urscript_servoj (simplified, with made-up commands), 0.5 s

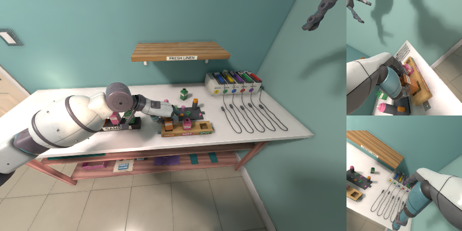R joints 46 108 14 115 103 -76 29, 556 -463 463, 0 0 -100, 100 0 0, 119, tips 21 -14 152, 30 130 154, 6 130 155. L joints 85 46 -60 123 77 -52 -30, 611 -19 93, 31 -24 -92, 5 97 -23, 33, tips 22 -31 153, 33 -84 154, 9 -84 154. Torso joints 401. Base. Head -5 45. Camera 228 -8 514, 70 -7 -71, -10 -100 0
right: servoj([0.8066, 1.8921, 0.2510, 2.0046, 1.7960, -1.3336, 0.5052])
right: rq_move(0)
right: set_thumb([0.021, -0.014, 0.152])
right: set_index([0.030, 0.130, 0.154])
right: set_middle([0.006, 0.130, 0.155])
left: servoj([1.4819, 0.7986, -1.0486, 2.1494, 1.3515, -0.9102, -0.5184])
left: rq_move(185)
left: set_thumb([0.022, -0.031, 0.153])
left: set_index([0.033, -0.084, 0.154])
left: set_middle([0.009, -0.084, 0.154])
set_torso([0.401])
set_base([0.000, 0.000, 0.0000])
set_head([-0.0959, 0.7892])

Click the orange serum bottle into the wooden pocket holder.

left: servoj([1.4980, 0.7867, -1.0627, 2.1393, 1.3595, -0.9462, -0.5285])
left: rq_move(217)
left: set_thumb([0.024, -0.066, 0.141])
left: set_index([0.031, -0.068, 0.149])
left: set_middle([0.008, -0.067, 0.148])
